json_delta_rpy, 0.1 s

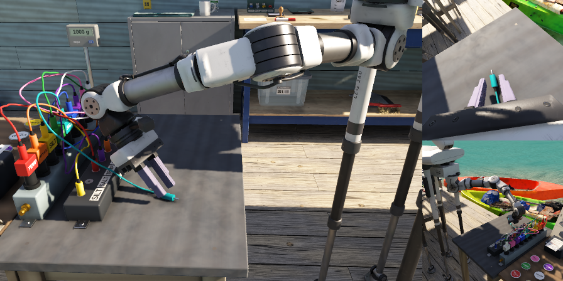R 769 51 30, -46 41 -79, 66 75 1, 29. Base. Camera 862 699 479, -26 -85 -46, -95 30 -1

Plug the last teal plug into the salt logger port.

{"arm": {"position": {"x": 0.1, "y": -0.1, "z": -1.6}}}
